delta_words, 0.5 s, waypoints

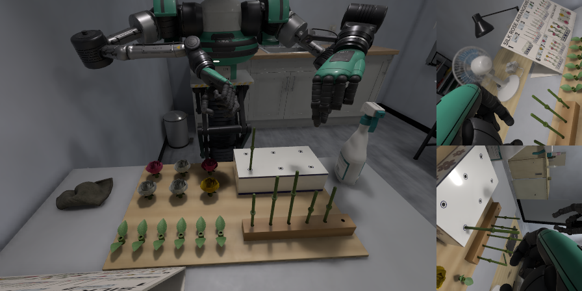R -8 244 525, -18 72 -67, 97 5 -22, 15, tips 17 26 106, 18 67 107, 7 44 74, -10 40 66, -22 39 60. L 210 188 386, -3 98 -22, 68 18 71, 10, tips 15 -29 124, 15 -65 125, 6 -43 74, -10 -40 66, -21 -39 59. Base. Camera 1272, -1 54 84, 100 3 0

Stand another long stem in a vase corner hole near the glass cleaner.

R left 32 down 3 near 10 tipaway 8 ccw 20 tipright 2 open 1t500499500i500500500m500500500r500500499l500500500 L left 25 down 22 near 29 tipaway 9 ccw 17 tipright 1 open 1t500500500i500501500m500500499r500500499l500500500 B500500500
